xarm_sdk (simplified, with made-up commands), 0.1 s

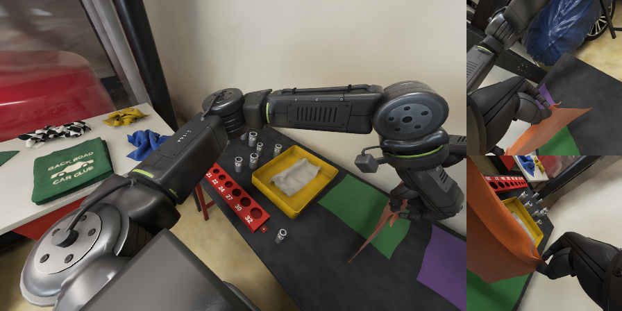R 628 -184 298, 25 -6 -97, 26 97 1, 0, tips 12 33 104, 14 47 105, 5 37 55, -9 35 48, -19 34 44. L 418 -127 320, 17 -5 -98, 26 97 -1, 0, tips 12 -34 103, 14 -46 104, 5 -38 53, -9 -36 47, -18 -35 43. Base. Head 36 44. Camera 119 46 601, 58 43 -69, 59 -81 0
right.set_servo_cartesian([628.2, -183.9, 298.2, 179.6, 14.9, 164.8])
right.set_gripper_position(0)
right.move_thumb(12.3, 33.2, 104.0)
right.move_index(13.7, 46.8, 104.7)
right.move_middle(5.0, 37.3, 54.5)
right.move_ring(-8.6, 35.3, 48.3)
right.move_little(-18.6, 34.2, 44.0)
left.set_servo_cartesian([417.6, -127.0, 319.9, -179.6, 10.1, 165.3])
left.set_gripper_position(0)
left.move_thumb(11.8, -33.6, 103.5)
left.move_index(14.1, -45.5, 104.2)
left.move_middle(5.4, -37.8, 52.7)
left.move_ring(-8.9, -35.9, 47.3)
left.move_little(-18.3, -35.3, 43.0)
base.move(0.0, 0.0, 0.0)
head.move(36.2, 43.6)

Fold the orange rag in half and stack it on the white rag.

right.set_servo_cartesian([629.0, -184.8, 297.8, 179.5, 14.9, 164.8])
right.move_thumb(13.2, 39.2, 102.0)
right.move_index(14.6, 41.0, 102.6)
right.move_middle(4.9, 37.3, 54.6)
right.move_ring(-8.7, 35.3, 48.3)
right.move_little(-18.3, 34.2, 44.2)
left.set_servo_cartesian([418.3, -127.7, 319.6, -179.7, 10.1, 165.2])
left.move_thumb(13.7, -45.4, 98.7)
left.move_index(16.0, -34.2, 99.3)
left.move_middle(5.4, -37.9, 53.2)
left.move_ring(-9.1, -36.1, 47.1)
left.move_little(-18.0, -35.3, 43.0)
base.move(34.5, 40.9, 0.1)
